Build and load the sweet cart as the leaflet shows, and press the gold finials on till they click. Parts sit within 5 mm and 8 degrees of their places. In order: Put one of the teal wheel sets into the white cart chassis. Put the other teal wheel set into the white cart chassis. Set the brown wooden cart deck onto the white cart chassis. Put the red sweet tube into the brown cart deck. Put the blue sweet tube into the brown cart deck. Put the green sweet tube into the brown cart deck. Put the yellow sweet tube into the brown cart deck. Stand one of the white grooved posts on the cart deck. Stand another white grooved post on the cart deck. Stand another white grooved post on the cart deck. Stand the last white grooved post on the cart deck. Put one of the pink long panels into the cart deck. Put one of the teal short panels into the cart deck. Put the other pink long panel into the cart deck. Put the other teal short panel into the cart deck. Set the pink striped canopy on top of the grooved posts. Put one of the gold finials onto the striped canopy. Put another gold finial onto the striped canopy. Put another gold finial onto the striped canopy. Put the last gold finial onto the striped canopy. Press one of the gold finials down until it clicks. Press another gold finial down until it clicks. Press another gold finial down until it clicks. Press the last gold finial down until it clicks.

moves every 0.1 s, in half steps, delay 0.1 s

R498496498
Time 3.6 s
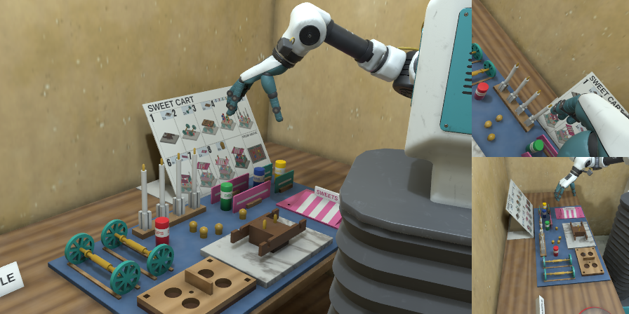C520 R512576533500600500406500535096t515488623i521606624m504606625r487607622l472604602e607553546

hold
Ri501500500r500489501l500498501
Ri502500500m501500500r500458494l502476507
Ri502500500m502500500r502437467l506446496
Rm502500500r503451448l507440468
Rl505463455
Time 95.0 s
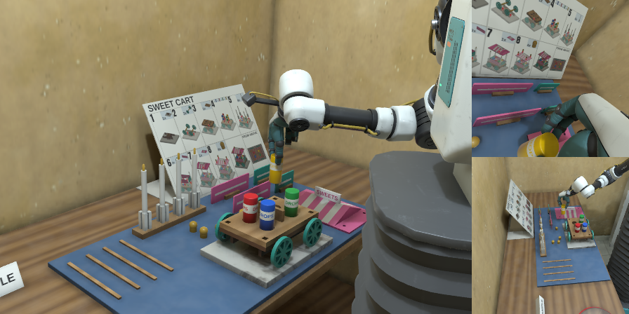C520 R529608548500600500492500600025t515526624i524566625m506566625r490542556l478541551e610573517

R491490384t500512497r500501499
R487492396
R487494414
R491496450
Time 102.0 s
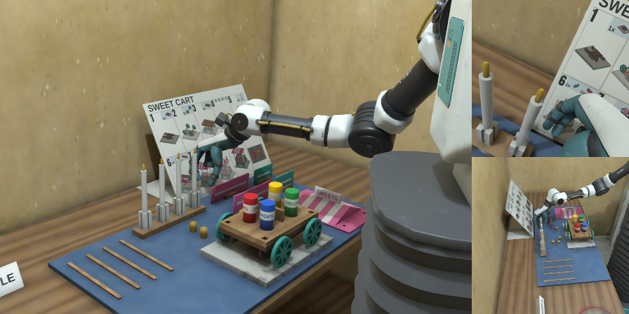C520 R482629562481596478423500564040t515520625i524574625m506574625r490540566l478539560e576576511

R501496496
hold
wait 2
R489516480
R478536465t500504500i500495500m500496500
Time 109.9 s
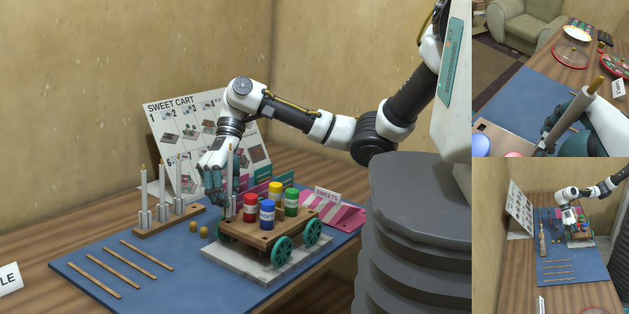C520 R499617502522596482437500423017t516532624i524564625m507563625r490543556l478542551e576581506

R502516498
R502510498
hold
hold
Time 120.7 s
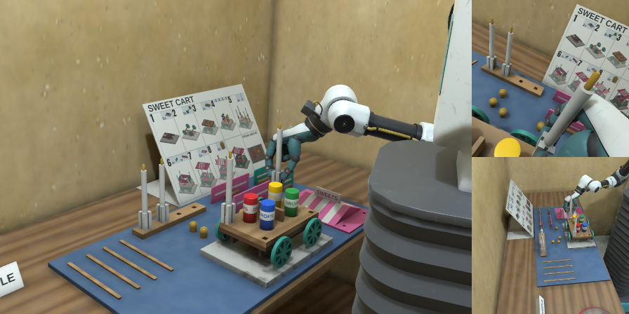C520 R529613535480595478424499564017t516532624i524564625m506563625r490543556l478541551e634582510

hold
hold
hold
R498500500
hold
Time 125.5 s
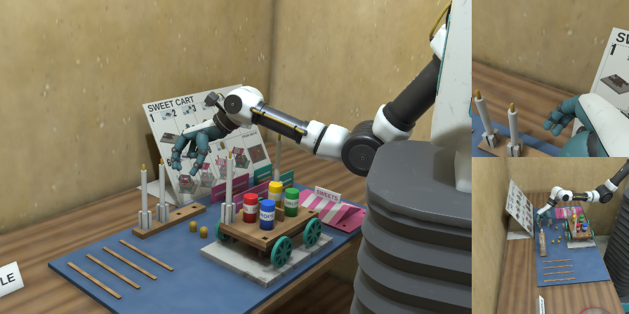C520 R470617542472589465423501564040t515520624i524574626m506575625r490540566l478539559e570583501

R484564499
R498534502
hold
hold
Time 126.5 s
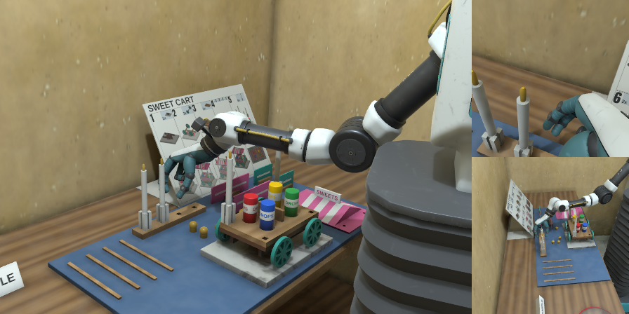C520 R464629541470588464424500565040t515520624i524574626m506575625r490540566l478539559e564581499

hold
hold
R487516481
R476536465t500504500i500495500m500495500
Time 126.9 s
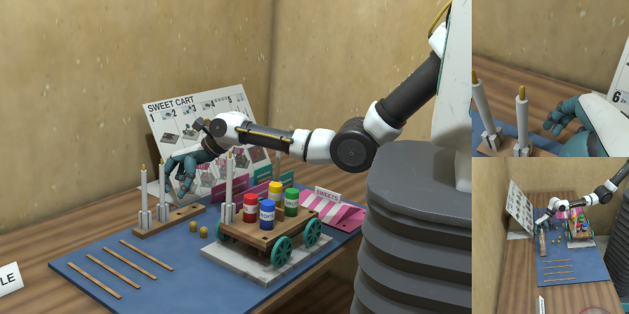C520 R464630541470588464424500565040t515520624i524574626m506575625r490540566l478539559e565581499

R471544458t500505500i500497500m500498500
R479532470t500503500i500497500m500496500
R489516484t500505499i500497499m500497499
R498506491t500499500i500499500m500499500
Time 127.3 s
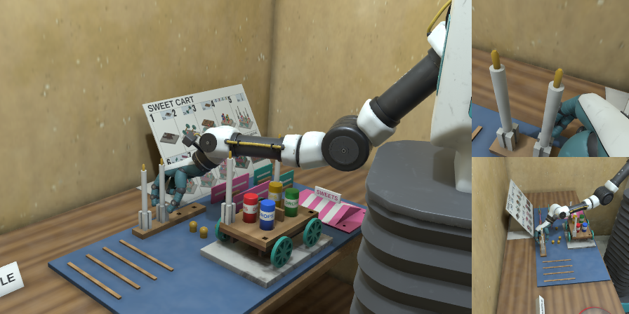C520 R459638535470588464424501565032t515524624i524571625m506571625r490540566l478539559e560579495

Rt500505499i500497499m500498499r500500499
Rt500502501i500497501m500496501r500500501
Ri500496501r500500501
Rt500502501i500496501m500496501
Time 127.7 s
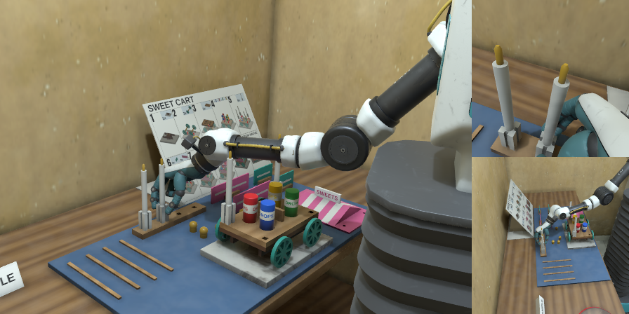C520 R459638534470588464424500565025t515527624i524567626m506567625r490540566l478539559e559579495

Rt500504500i500493500m500494500
Rt500505500i500493500m500494500
Rt500501499i500497499m500498499
R502496498t500508498i499496498m500497498r500500499
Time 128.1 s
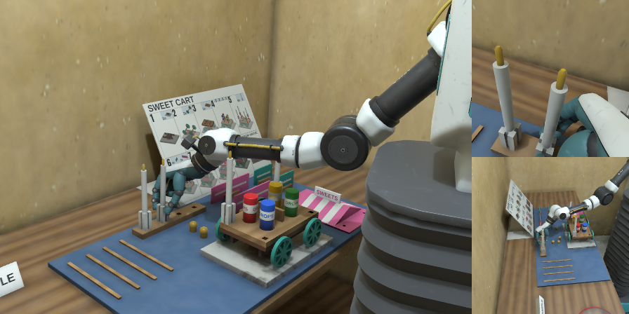C520 R459638534470588464424500565019t515528625i524562627m506562626r490540566l478539559e559579495

Rt501515496i499494497m500495497r500500497l501501498
Rt502519494i499491497m499492497l501501497
Rr500500497
Rr500500497l501501498
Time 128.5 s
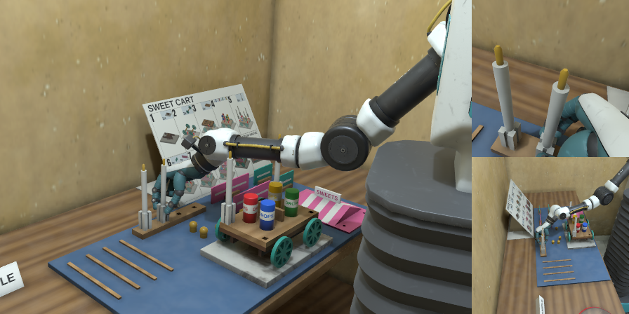C520 R459638534470588464424500565017t515530624i524562625m506562625r490540564l479540557e559579495

Rt502517495i498490497r500500497l501501498
Rr500500497l500500498
Rr500500497l500500498
R500488498
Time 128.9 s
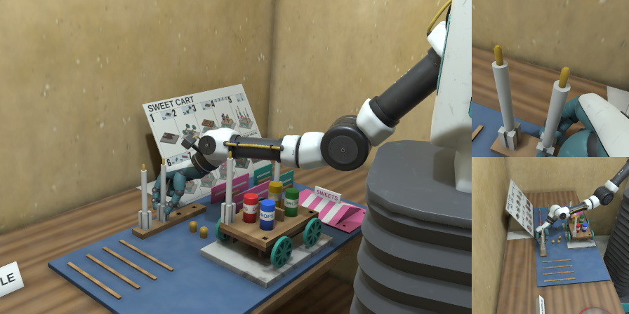C520 R459638535470588464424500565017t515530624i524562626m506562625r490540560l479540554e559579495

R500474498r500501497l500501498
R511458498500502500500
R527444499500510500500
R549434501500520500500r499501499l500501499
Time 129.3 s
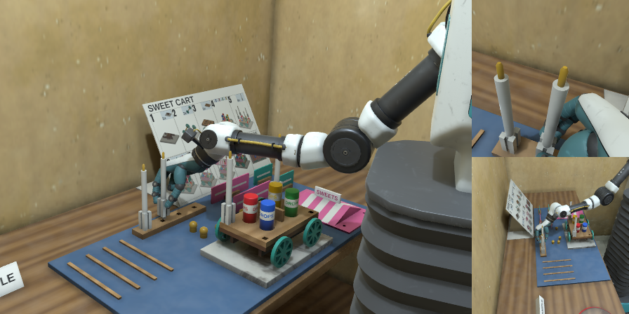C520 R460633535470588464424500565017t515530624i524562626m506562625r490541557l479541552e560580494

R570422505500528502500
R586416510500532500500
R589412514500532500500
R578414516500528500500
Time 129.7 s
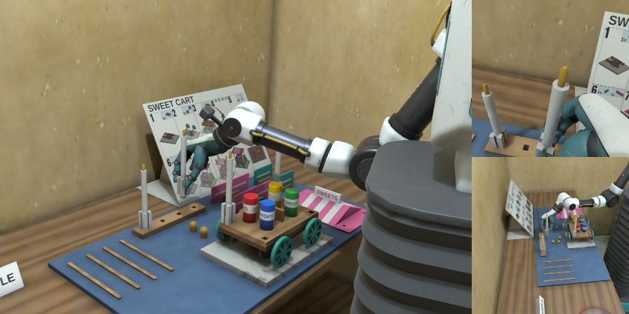C520 R473618537463588471438500579017t515530624i524562626m506562625r490542556l478542551e573588491

R566420518500524500500
R542442514500516498500
R521468506
hold
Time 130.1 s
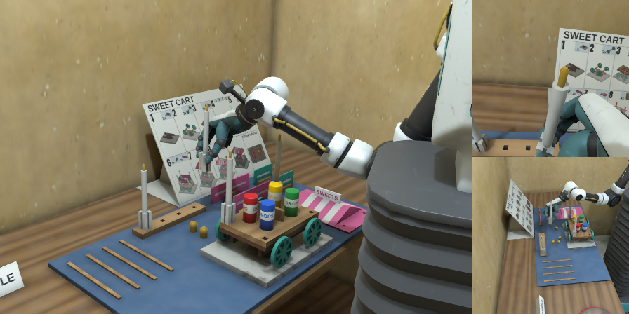C520 R485605540459588477451500587017t515530624i524562626m506562625r490542556l478542551e582591491

hold
hold
hold
hold
B501503499
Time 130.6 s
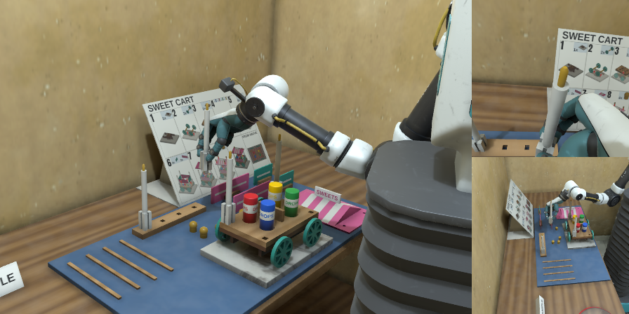C520 R485605540459588477450500587017t515530624i524562626m506562625r490542556l478542551e582591492

B503512494
B507525488
R496496491500500500500 B511539482
B514549478
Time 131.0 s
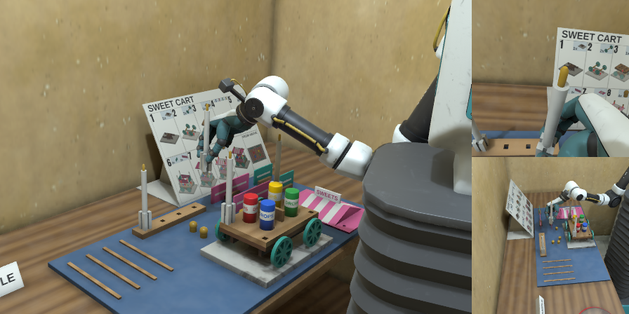C520 R484605538459588477452500588017t515530624i524562626m506562625r490542556l478542551e580591487

B516557475
B518562472
B519562472
B518559473
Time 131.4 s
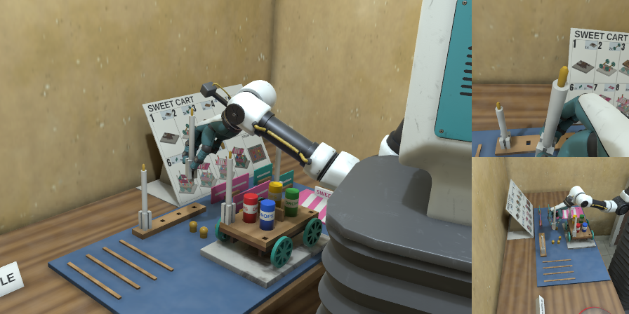C520 R476604524457588481459500591017t515530624i524562626m506562625r490542556l478542551e570591469

B516553475
B513544479
B510536485
B506523491
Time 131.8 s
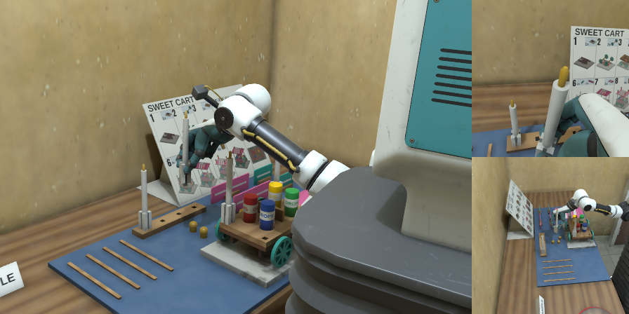C520 R474604518455588483465500594017t515530624i524562626m506562625r490542556l478542551e558591452

hold
hold
hold
hold
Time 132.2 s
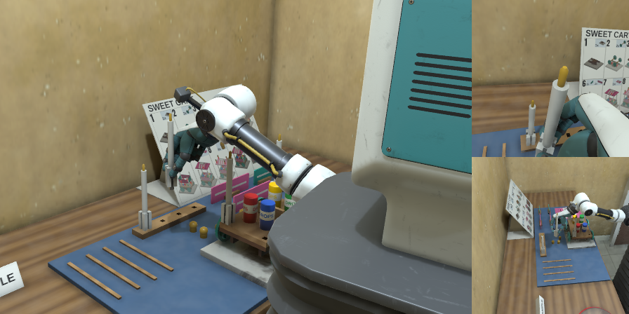C520 R468604513456588484466500594017t515530624i524562626m506562625r490542556l478542551e552591446

hold
hold
hold
hold
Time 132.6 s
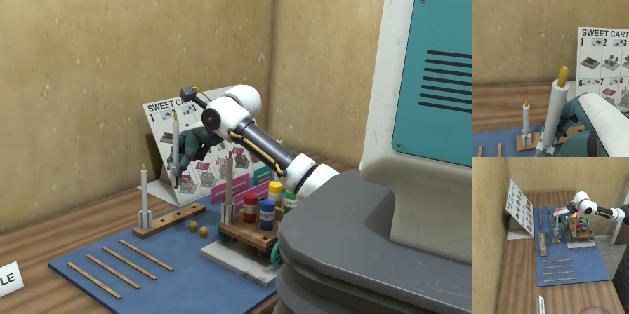C520 R469604513456588484466500594017t515530624i524562626m506562625r490542556l478542551e552591446

hold
hold
hold
R523494498500508500500
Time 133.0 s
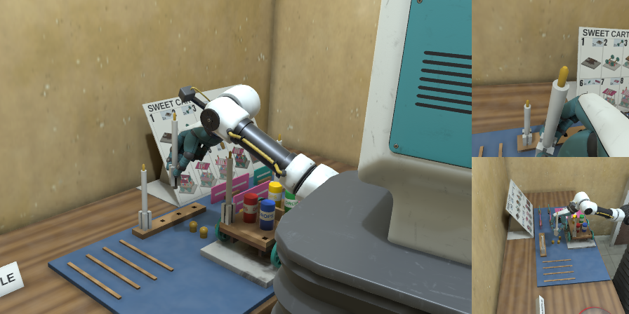C520 R469604514456588484466500594017t515530624i524562626m506562625r490542556l478542551e552591446

R551486499500518500500
R579472504500528500500
R590458510500532500500
R594452511500536500500
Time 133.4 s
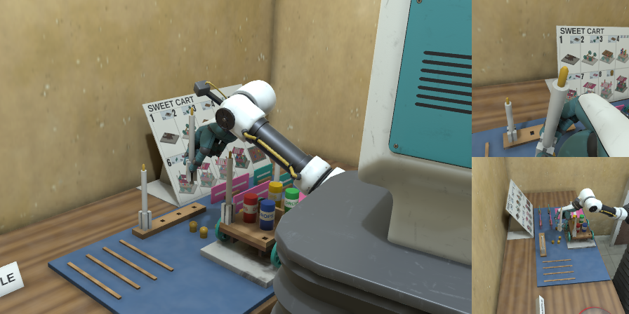C520 R481600514454588490479500598017t515530624i524562626m506562625r490542556l478542551e559593446

R594456511500538500500
R596466509500538500500
R600474508500538500500
R601488506500536500500
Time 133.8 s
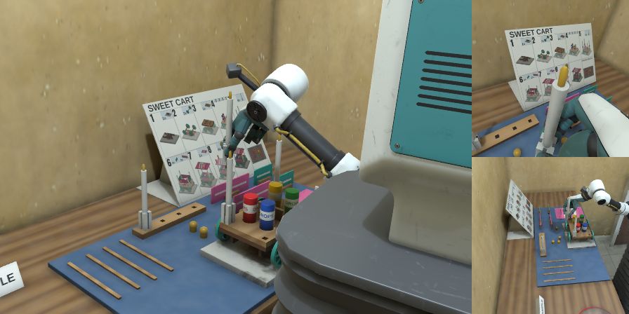C520 R501591518452588502504500600017t515530624i524562626m506562625r490542556l478542551e572593449

R599498504500536500500
R595510503500534498500
R589520500500534498500
R580530498500532500500
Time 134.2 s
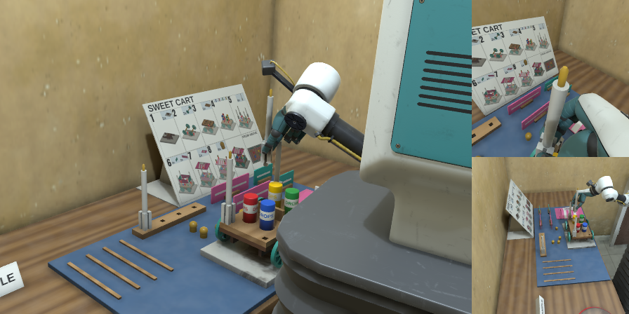C520 R523591520454588513528501596017t515530624i524562626m506562625r490542556l478542551e595589456

R568538494498530500500
R558546492498528500500
R547552490500526500500
R534556490502526498500
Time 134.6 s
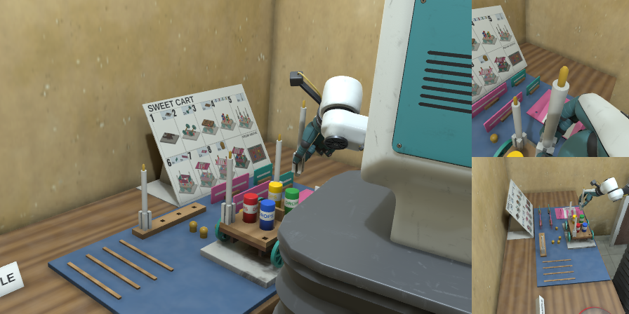C520 R541598520456588520546503589017t515530624i524562626m506562625r490542556l478542551e619573464

R525558488502526498500
R515560486502524498500
R507566485502524498500
R499558486500518498500t503518495i498489497m500492497r500501499
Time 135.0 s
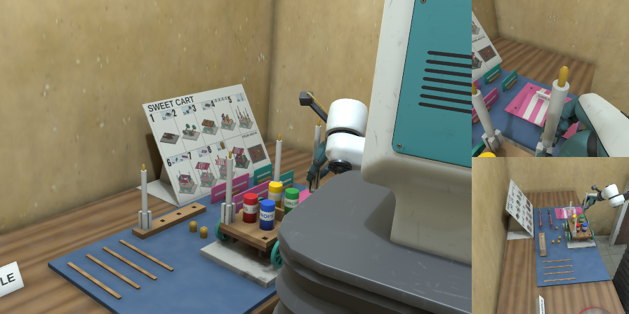C520 R548608519461588527560502580017t515530624i524562626m506562625r490542556l478542551e622577455

R494534491500510498500
hold
hold
R491504496
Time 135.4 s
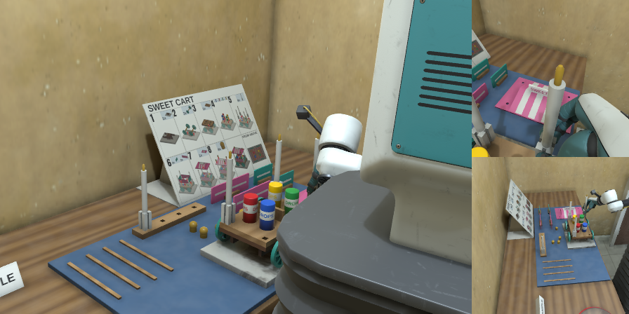C520 R549613518463588530566502576017t516530624i524561626m506562625r490543556l478542551e616584445

hold
hold
R491514496502498502500
R492524497501496506500
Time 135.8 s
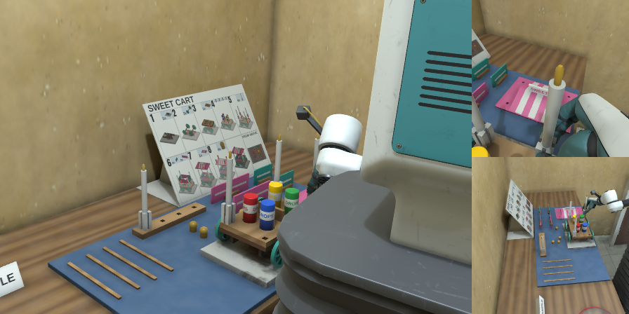C520 R549614518463588530565502576017t516530624i524561626m506562625r490543556l478542551e616584445

R492524497
R492512499502498502500
hold
hold
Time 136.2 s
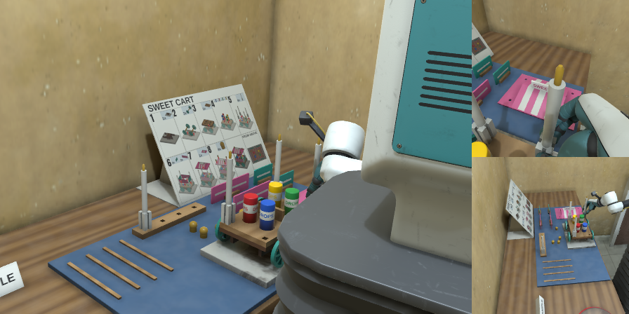C520 R549617518460587529564504577017t516530624i524561626m506562625r490543556l478542551e618583444

R492502497
hold
R492504499
R492510499
R492516499
R492520497
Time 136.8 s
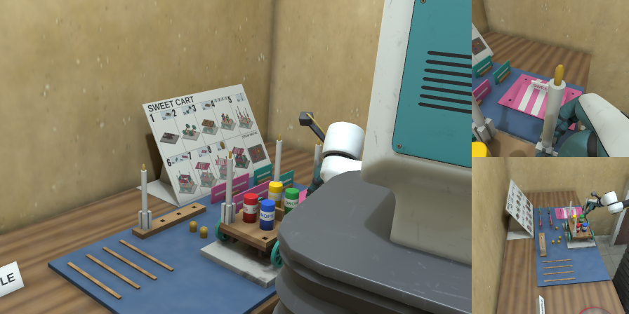C520 R549618518460587529564503577017t516530624i524561626m506562625r490543556l478542551e618583444

R492522497
R494518497
hold
hold
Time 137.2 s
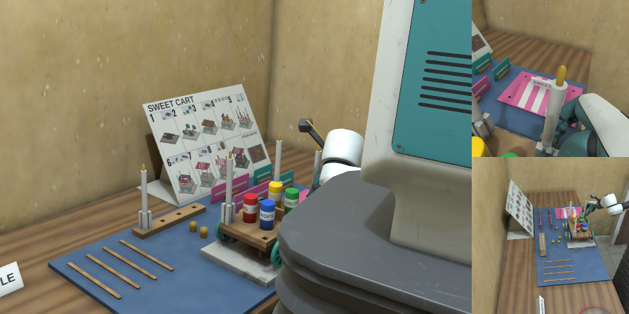C520 R549621518460587529564503577017t516530624i524561626m506562625r490543556l478542551e617584442

Rt501518494i498489496m500494497
hold
hold
hold
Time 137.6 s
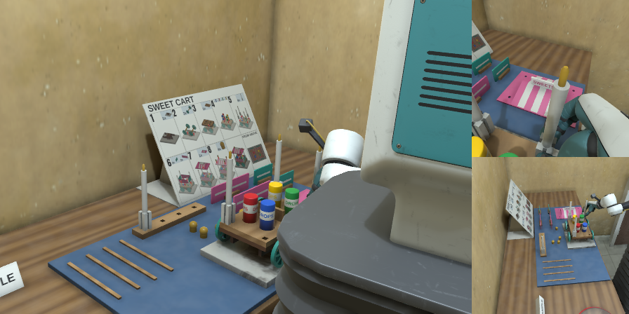C520 R549621518460587529564503577017t515530624i524561626m507562625r490543556l478542551e617584442

R492504499
R490506498
R490506498
R490506498
hold
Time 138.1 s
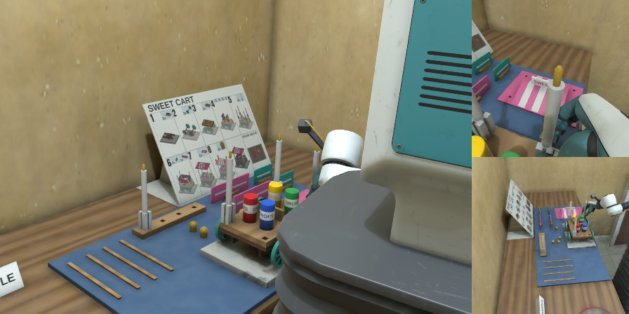C520 R548621518460587529564503577016t515530624i524561626m507562625r490543556l478542551e617585442

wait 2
Rt501510497i499494498m500496499
Rt500501500i500499500m500499500
Rt500498500i500502500m500502500
Rt500496500i500504500m500504500
Rt500494500i500509500m500507500r500499502l500499501
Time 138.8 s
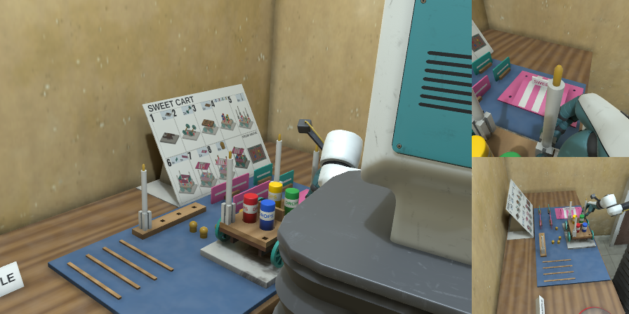C520 R548621518460587529564503577020t515528625i524563626m507563625r490543556l478542551e616585442

Ri500507500r500499504l500498503
Rt500498500l501498506
Rr500499506l500500504
R499498492i500499500l500500502
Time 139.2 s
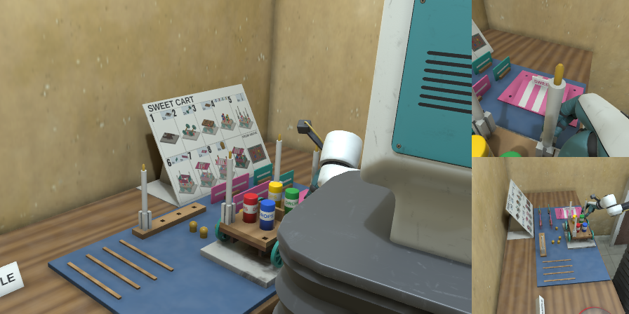C520 R548621518460587529564503577032t515523624i524570626m507570625r490542560l478540555e616585442

R510486481r500499505l500500502
R518472471500498498500r500500502
R517458462499498496500r500500502
R506444456496498491500t500496500i500505500m499505500l501500501
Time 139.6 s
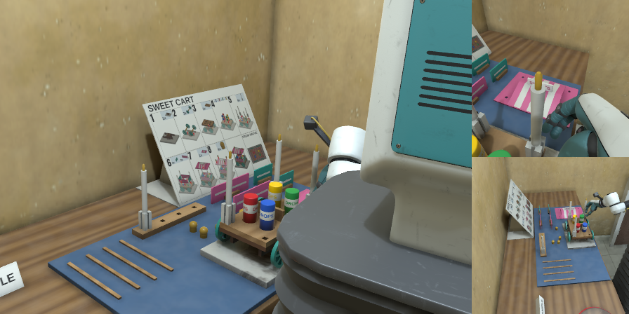C520 R552617515461587529563503577031t515523624i524570626m507570625r490540565l478540558e621582442

R486430455493496484500
R468428455493494482500
R457434458495494485500m500501500l500499501
R454444461
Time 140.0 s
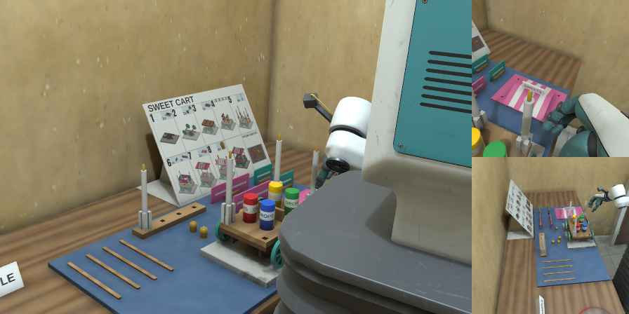C520 R552604507468592523561501579040t515520624i524574626m506575625r490540566l479540559e618584441

R454452465500498498500
R454458473504498503500
R450460487505498505500
R449460501505500505500
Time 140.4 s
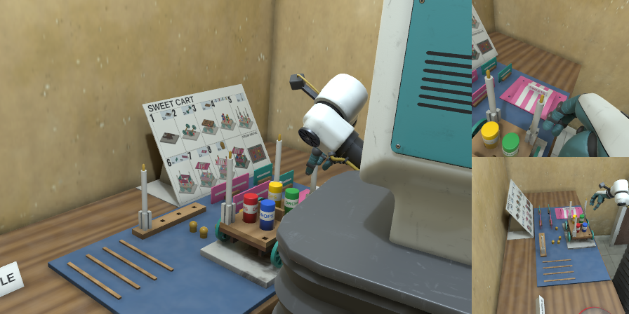C520 R545594502469592523560501580040t515519624i524574626m506575625r490540566l478539559e597594431

R447462513505502507500
R441468520505504507500
R433476524505504507500
R420482528505504507500
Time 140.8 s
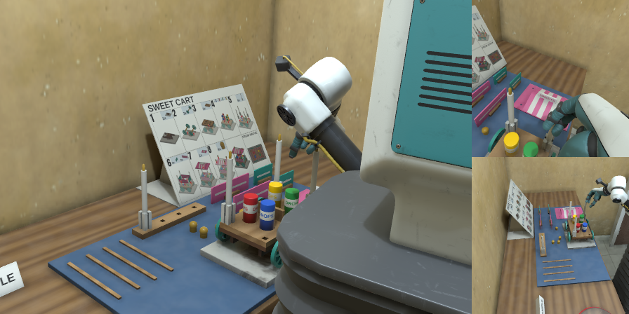C520 R535586506465590525561501579040t515519624i524574626m506575625r490540566l478539559e581596434

R407488530505502507500
R398496534503502507500
R392500537503504505500
R393500537503504505500
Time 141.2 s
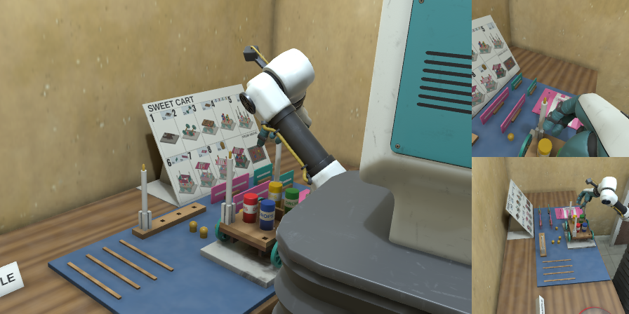C520 R518584513462588527562502579040t515519624i524574626m506575625r490540566l478539559e562595436

R403500531503504505500
R425500523
R459502511
hold
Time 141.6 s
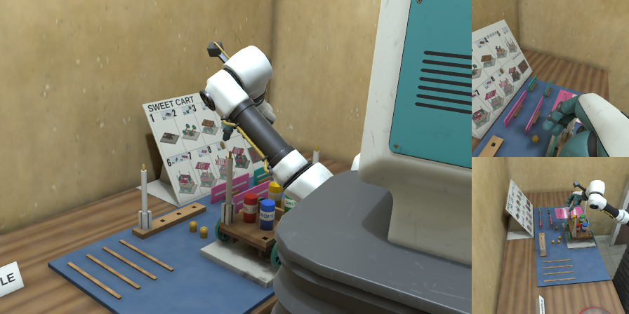C520 R501583519461587530564502577040t515519624i524574626m506575625r490540566l478539559e546590438

R496502497500500502500
R496502497
hold
B500501500
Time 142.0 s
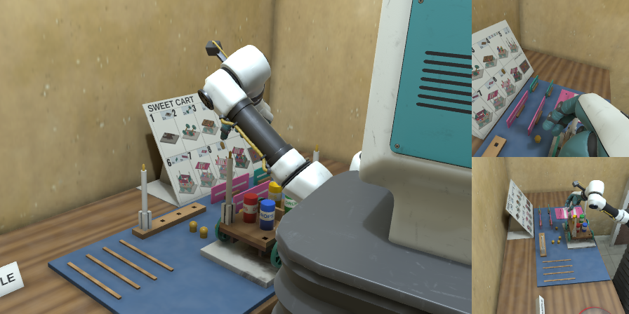C520 R501583519460587529564503577040t515519624i524574626m506575625r490540566l478539559e546590439

B502507500
B505520500
B508534500
B511548501
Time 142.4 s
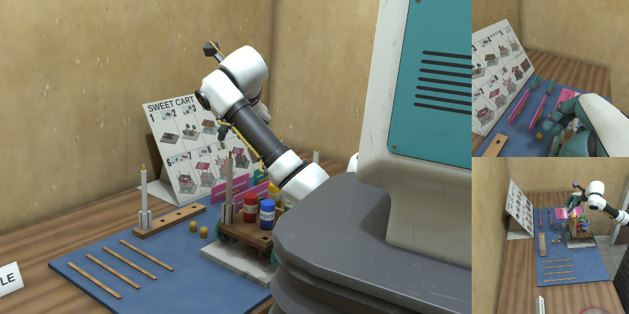C520 R498584516460587529563503577040t515519624i524574626m506575625r490540566l478539559e543590436

B513555501
B514558501
B514557500
B512550500
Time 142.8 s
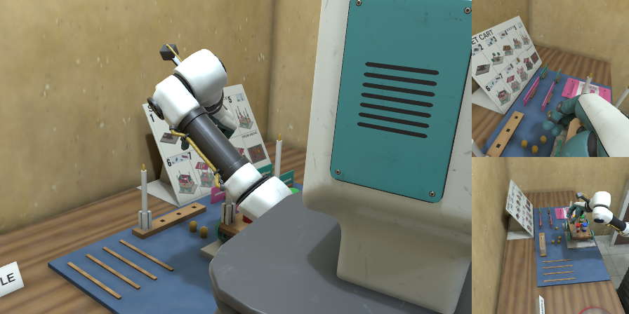C520 R480583497460587530563502577040t515519624i524574626m506575625r490540566l478539559e527590419

B509539500
B506524501
B503510500
hold
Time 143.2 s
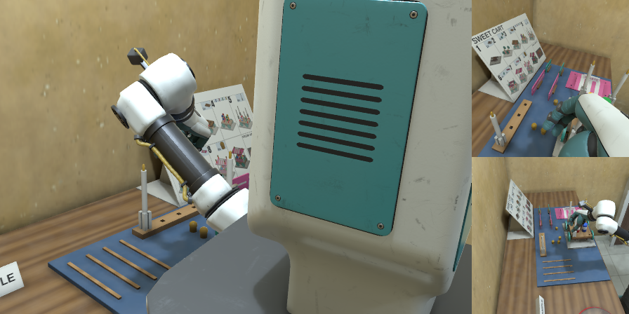C520 R470583486460587530563502577040t515519624i524574626m506575625r490540566l478539559e517590409

hold
hold
hold
hold
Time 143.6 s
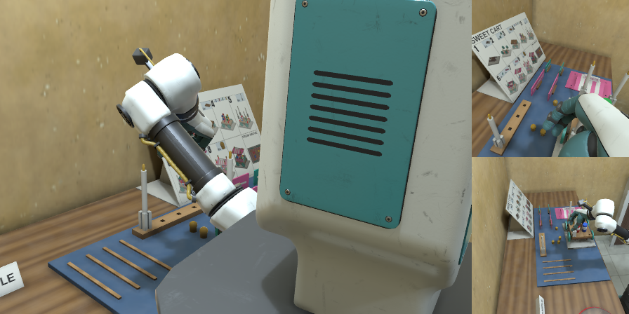C520 R471583488460587529563503577040t515519624i524574626m506575625r490540566l478539559e516590408

hold
hold
hold
hold
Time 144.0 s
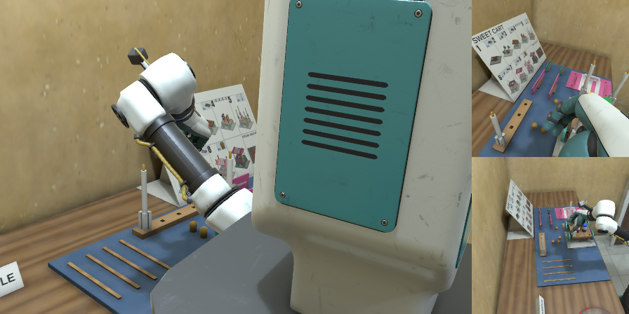C520 R470583487460587529563503577040t515519624i524574626m506575625r490540566l478539559e515590407

hold
R488522510502500500500
R481548527504500503500
R476574544507502505500
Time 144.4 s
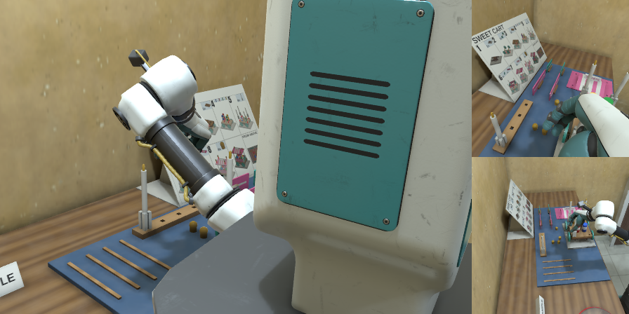C520 R469585489460587530563502578040t515519624i524574626m506575625r490540566l478539559e516590408

R474586552509502508500
R473592556509502508500
R473594558508502510500
R473592558508502510500
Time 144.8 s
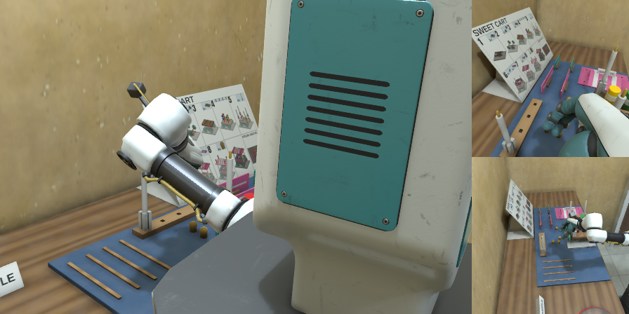C520 R465602499457583534564501577040t515519624i524574626m506575625r490540566l478539559e522592411

R473594558509500508500
R471592558509500508500
R473590558507502507500
R476580551505502505500
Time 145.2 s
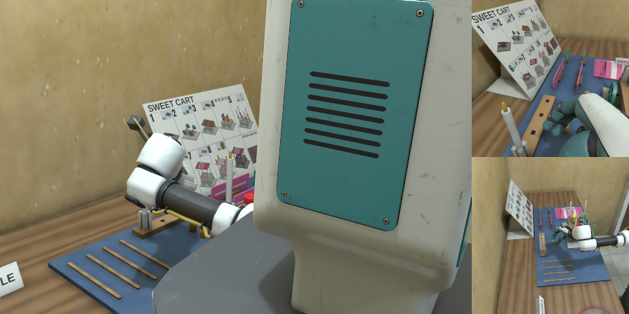C520 R460619511452579539564501577040t515519624i524574626m506575625r490540566l478539559e523590417

R480566541506500503500
R485540524504500503500
hold
hold
